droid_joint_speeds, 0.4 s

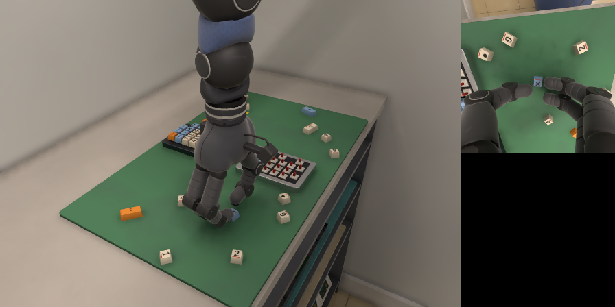R joints 107 16 -119 115 -62 5 77, 625 21 21, 0 0 -100, -34 94 0, 18, tips 0 -21 158, 15 19 160, -15 20 159. Torso joints 695. Base. Camera 194 257 458, 73 -41 -55, -49 -87 -1

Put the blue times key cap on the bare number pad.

[-0.01, 0.00, -0.01, -0.01, 0.00, -0.01, 0.00, 0.91, 0.000, 0.003, 0.001, 0.000, -0.004, 0.000, 0.000, -0.004, 0.000, 0.000, 0.000, 0.000, 0.000]
